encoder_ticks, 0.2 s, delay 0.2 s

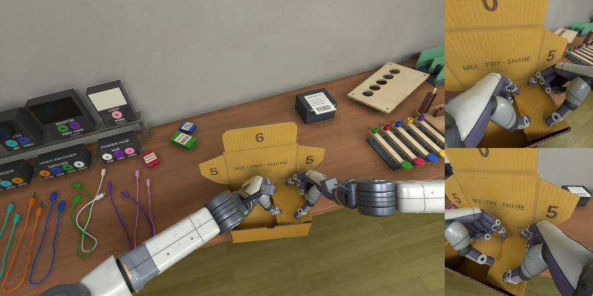R joints 77 28 -86 112 38 -58 109, 536 77 87, 1 62 -78, 100 -2 0, 59, tips 17 -4 124, 15 98 125, 6 44 74, -10 40 66, -22 39 60. L joints 95 61 -105 118 63 -33 83, 536 129 92, -3 -61 -79, -100 3 1, 34, tips 15 -13 125, 15 -80 126, 6 -43 74, -10 -41 66, -22 -39 59. Torso joints 590. Base. Camera 161 218 736, 68 5 -73, -8 -99 -14
2928,2370,1064,3322,2484,1391,3288,59,17,-4,124,15,98,125,6,44,74,-10,40,66,-22,39,60,3128,2746,849,3395,2767,1677,2995,34,15,-13,125,15,-80,126,6,-43,74,-10,-41,66,-22,-39,59,590,0,0,2048

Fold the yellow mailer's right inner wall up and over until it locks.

2926,2371,1062,3321,2482,1393,3288,59,13,-4,124,15,98,125,6,44,74,-10,40,66,-21,39,60,3119,2741,854,3394,2755,1681,3010,34,15,-13,125,14,-80,126,6,-43,74,-10,-41,66,-21,-40,59,591,0,0,2048
